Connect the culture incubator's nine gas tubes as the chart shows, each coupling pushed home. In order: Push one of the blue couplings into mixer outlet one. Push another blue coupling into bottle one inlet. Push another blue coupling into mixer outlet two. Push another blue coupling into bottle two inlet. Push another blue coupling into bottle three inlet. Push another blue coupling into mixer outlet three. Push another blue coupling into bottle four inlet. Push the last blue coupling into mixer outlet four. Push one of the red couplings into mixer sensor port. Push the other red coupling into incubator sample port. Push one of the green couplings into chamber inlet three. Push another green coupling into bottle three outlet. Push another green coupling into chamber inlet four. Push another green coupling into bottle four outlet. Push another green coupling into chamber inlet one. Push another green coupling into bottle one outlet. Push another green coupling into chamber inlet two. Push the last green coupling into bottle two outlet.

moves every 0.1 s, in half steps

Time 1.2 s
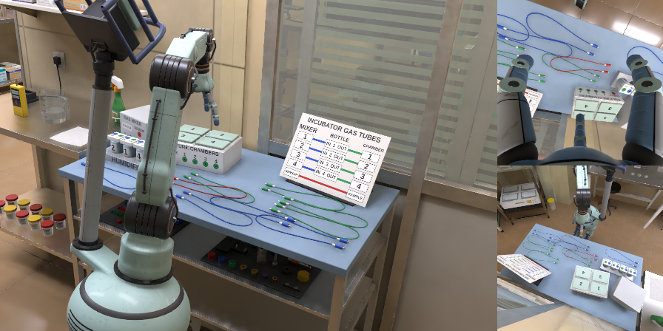C525 R470638657500600500428500569142t500418647i571541647m429541647e459583572

Rt500501500i499500500m501500500
Rt500512500i490494500m510494500
hold
Rt500511499i491495499m509495499
Rt500507499i491495499m509495499
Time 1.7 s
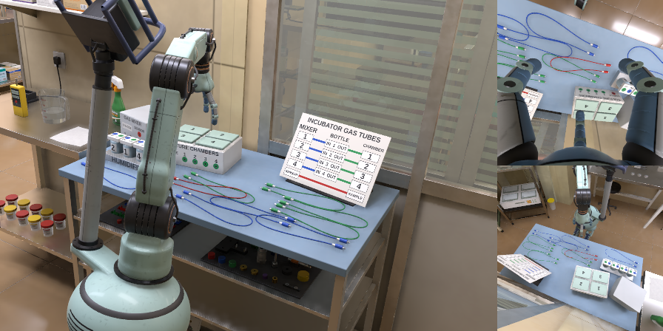C525 R470638657500600500428500569124t500430647i561535647m439535647e459583572

Rt500506500i490495500m510495500
Rt500505500i490494500m510494500
Rt500506500i489494500m511494500
Rt500507500i490494500m510494500
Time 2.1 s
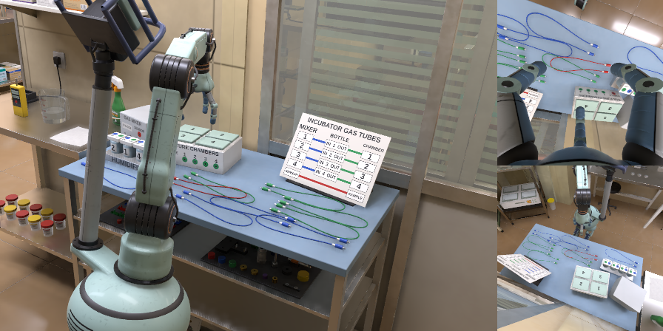C525 R470638657500600500428500569102t500437647i549529647m451529647e459583572

Rt500508500i490494500m510494500
Rt500508500i490494500m510494500
Rt500508500i490494500m510494500
Rt500509500i490494500m510494500
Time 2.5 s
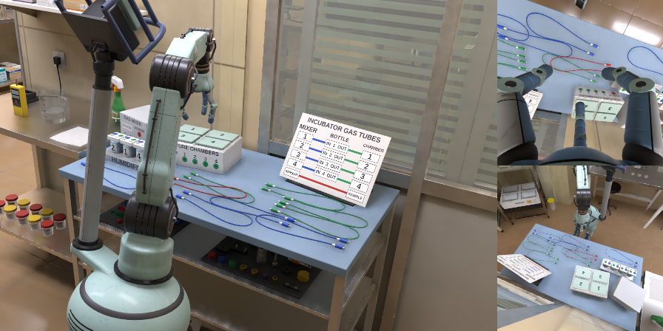C525 R470638657500600500428500569077t500447646i538522647m462522647e459583572

Rt500509500i490494500m510494500
Rt500512500i490494500m510494500
Rt500512500i489494500m511494500
Rt500512500i489494500m511494500
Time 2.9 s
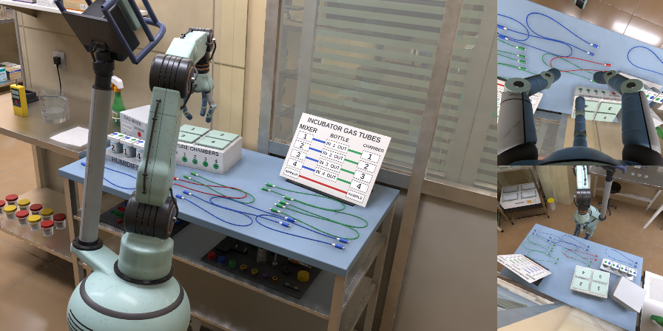C525 R470638657500600500428500569051t500460647i526515647m474515647e459583572

Rt500512500i495497500m505497500
Rt500512500i495497500m505497500
Rt500512500
Rt500503499i493496498m507496498
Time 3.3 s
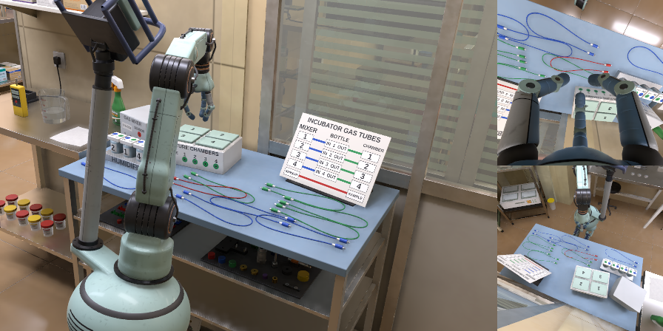C525 R470638657500600500428500569030t500475647i519511647m481511647e459583572

Rt500512494i481489490m519489490
Rt500505498i494496497m506496497
Rt500513496i488493493m512493493
Rt500497503i510506505m490506505
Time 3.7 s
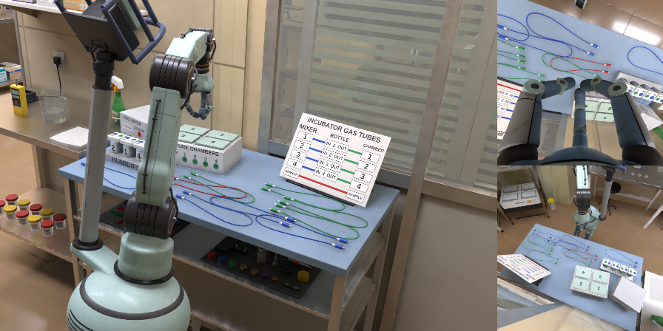C525 R470638657500600500428500569007t500484643i508504642m492504642e459583572

Rt500496503i510506505m490506505
hold
hold
R500496500
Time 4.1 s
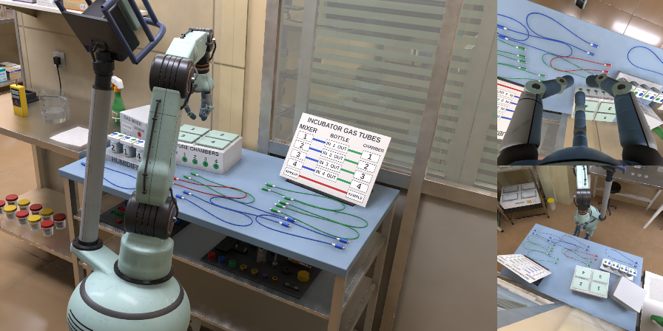C525 R470638657500600500428500569023t500480646i517510646m483510646e459583572

R500484500e500486500
R500470500e500468500
R501456502e497456500
R501448502e498456501
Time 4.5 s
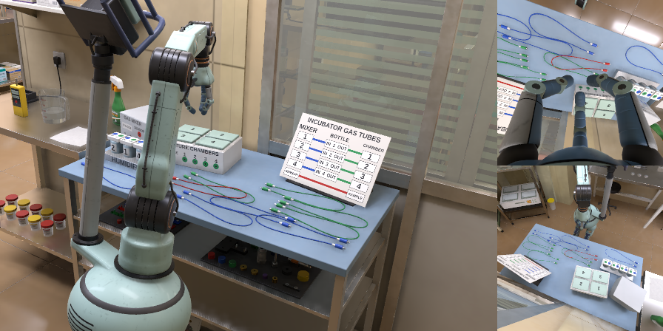C525 R470632657500600501428500569024t500480646i518510647m482510647e458578572

R500448500e498456501
R500450500e499454498
R501454502e499454498
R501458502502500499500e499452498
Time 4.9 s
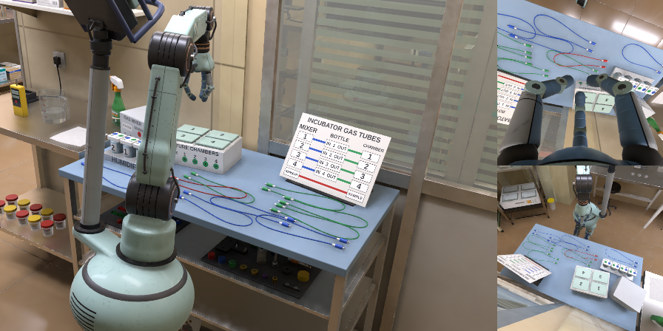C525 R470620657500600501428500569024t500480646i518510647m482510647e458568572

R500460500e498452497
R500458500e499452498
R500460500e498450501
R502470499498500501500e497450500
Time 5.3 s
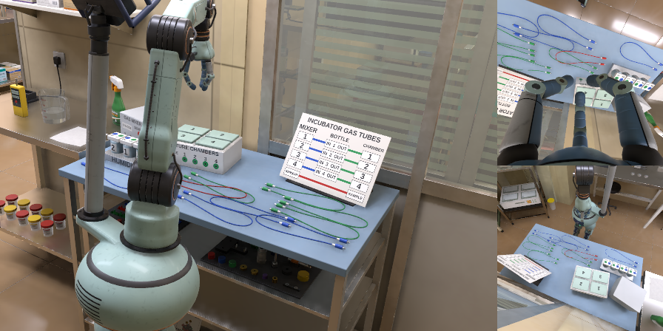C525 R470611657501600501428500569024t500480646i518510647m482510647e458557572

R502482499e498458501
R500496500e498478501
hold
hold
